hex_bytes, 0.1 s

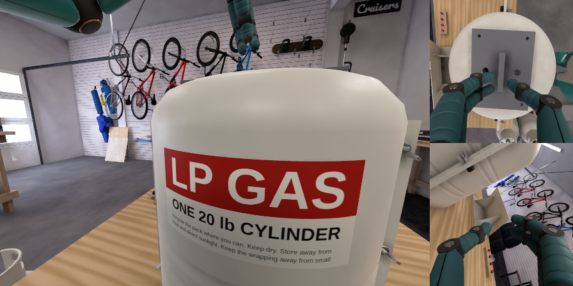R 452 167 199, -66 0 75, 28 -93 24, 30, tips 0 -24 145, 12 23 146, -12 23 147. L 54 -135 262, 25 97 -4, -28 4 -96, 19, tips 0 18 144, 12 -18 146, -12 -18 146. Base. Head 34 9. Camera 1067, 0 15 99, 100 0 0

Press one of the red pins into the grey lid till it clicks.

800800800800800800C338008008008008008008008008008097F97C6800800800CC5800800800800800800800800800800800800800800
